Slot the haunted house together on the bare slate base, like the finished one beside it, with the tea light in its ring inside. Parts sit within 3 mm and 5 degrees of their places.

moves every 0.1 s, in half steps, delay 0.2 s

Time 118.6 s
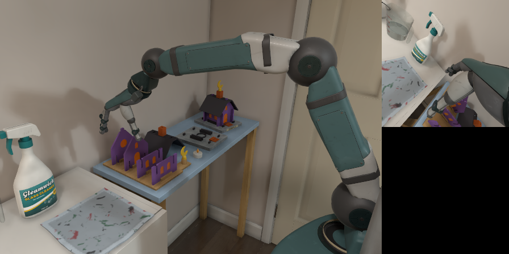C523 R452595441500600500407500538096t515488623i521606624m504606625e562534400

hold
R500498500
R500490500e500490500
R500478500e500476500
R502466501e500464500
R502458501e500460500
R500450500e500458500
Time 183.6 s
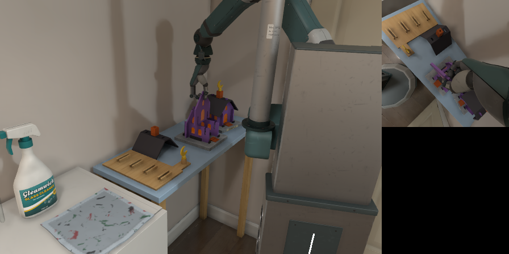C523 R521599545555578472429562534000t518561616i523569593m505572600e560491496

R532518524
R514524511
R503518502
hold
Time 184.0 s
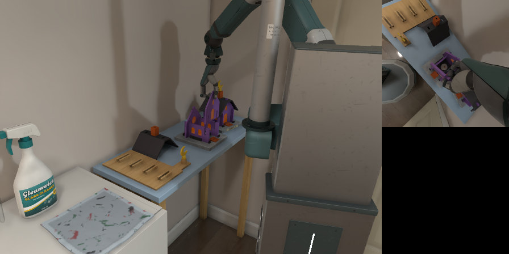C523 R530602552556578472429563533000t518561616i523569593m505572600e564492501

R500500500
R500500500
hold
R495508501500504500500
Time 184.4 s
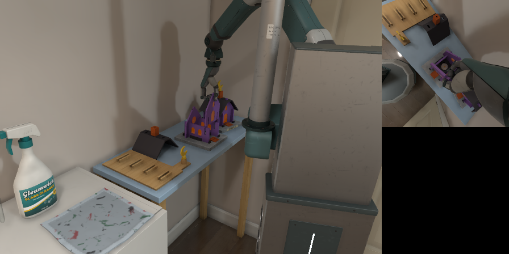C523 R530603552556578472429563533000t518561616i523569593m505572600e564493501

R490514501502508501500
R491516499
R496514500
R500516500
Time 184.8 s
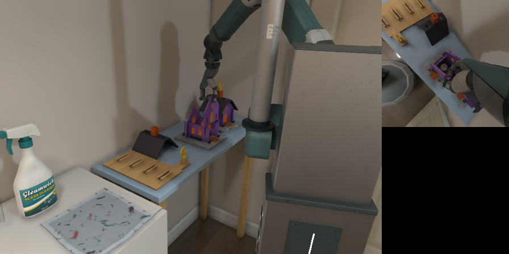C523 R529605552555578470430562535000t518561616i523569593m505572600e563494502

R500520500
R500524500
R500526500
R500526500
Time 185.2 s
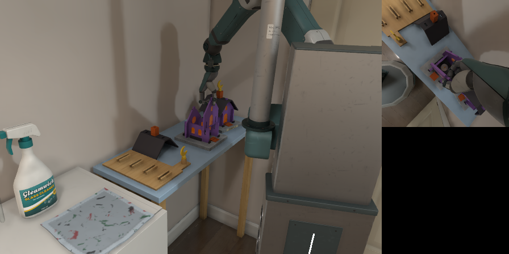C523 R529609552555578470430562536000t518561616i523569593m505572600e562495503

R501524498
R500522500
R500520500
R500524500
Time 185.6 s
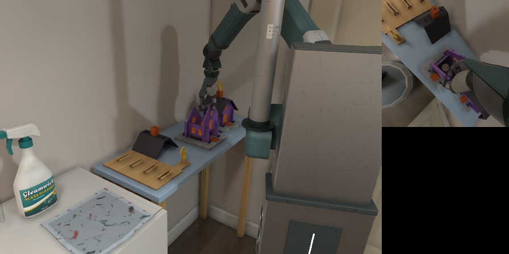C523 R529614552555578470430562536000t518561616i523569593m505572600e561497505

R501530498
R500532500
R500528500
R500520500
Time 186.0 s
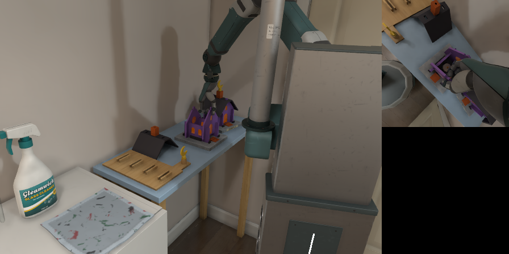C523 R529620552555578470430562536000t518561616i523569593m505572600e559500507

R500512500
R500506500
hold
hold
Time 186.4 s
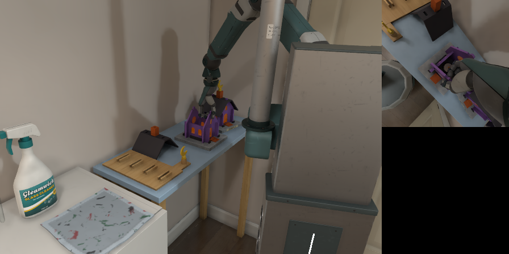C523 R529623552555578470430562536000t518561616i523569593m505572599e558502509

Rt501489506m500499500
Rt501486507
Rt502486507
Rt501486505i500501500m500501500
Rt500494502
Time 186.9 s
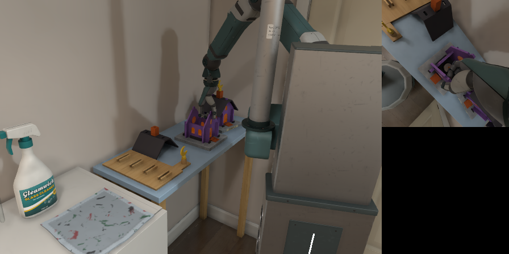C523 R529624552555578471430562536003t519552621i523568594m505571599e558503509

Rt499495501
Rt498496501
Rt498496500
hold
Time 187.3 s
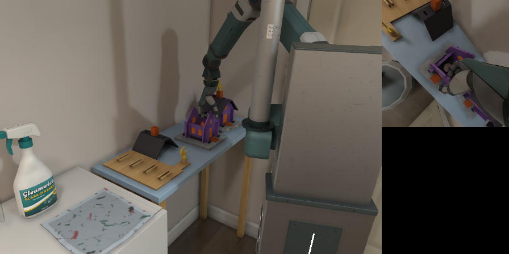C523 R529624552555578470430562536013t519543624i523569594m505572600e558503509

Rt499498499
Rt499496499
Rt499495500
R500496500t498488501
R497480501
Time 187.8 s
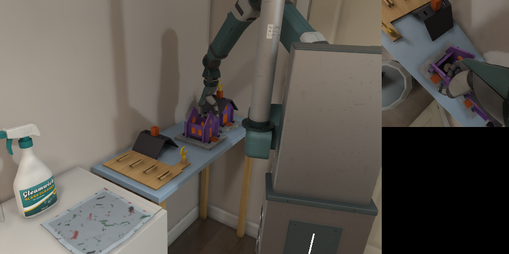C523 R529624552555578470430562536017t517539623i523570594m505572600e558503509

R495460501
R488442497500494500500
R476436493500484500500
R446454481500464500500
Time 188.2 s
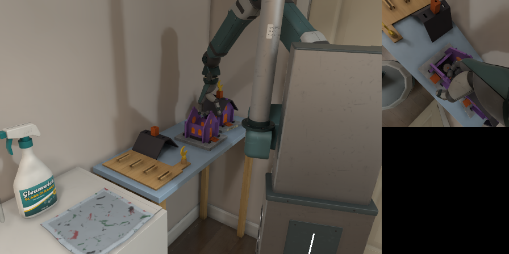C523 R528620552555578470430562536028t516528624i523570594m505572600e559501507

R419480472500444500500
R404502466500434500500
R402508465499430502500
R407512465499430502500
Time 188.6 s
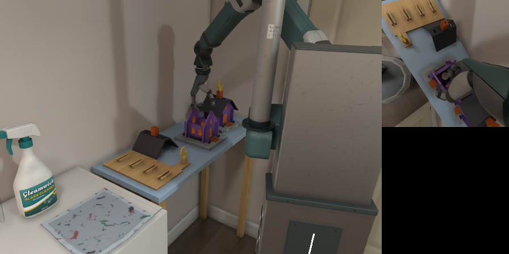C523 R515610549560579488422561513029t515527624i523570594m505572600e553500501

R406514467501432503500
R406514467501434503500
R408514466501432503500
R408516466501432503500
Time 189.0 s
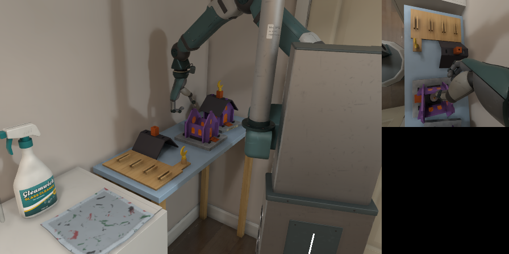C523 R498613543559579515424561478029t515527624i523570594m505572600e544504498

R412518468501434503500
R420522470500438500500
R431524475500446500500
R451528485502462501500
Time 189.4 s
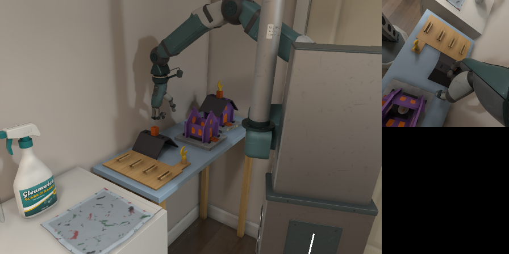C523 R478616538544580541442560445029t515527624i523570594m505572600e534513494

R470528491501478503500
R489518496502490501500
hold
R500500500500500500500
